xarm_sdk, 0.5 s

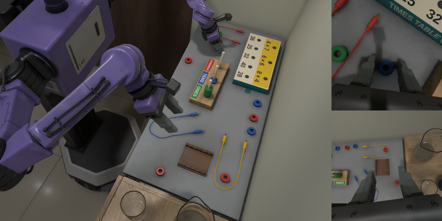R 518 -202 355, 56 7 -83, 12 -99 0, 48. L 516 440 23, 45 20 -87, 40 -92 0, 48. Camera 629 -547 974, -19 49 -85, 93 38 1
right.set_servo_cartesian([518.4, -202.1, 355.0, 180.0, -34.0, 6.8])
right.set_gripper_position(430)
left.set_servo_cartesian([515.7, 439.6, 23.2, -179.8, -29.3, 23.5])
left.set_gripper_position(431)

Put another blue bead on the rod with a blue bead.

right.set_servo_cartesian([517.7, -202.4, 355.0, 180.0, -34.1, 6.8])
left.set_servo_cartesian([516.0, 440.3, 20.1, -179.9, -29.4, 23.5])
left.set_gripper_position(0)
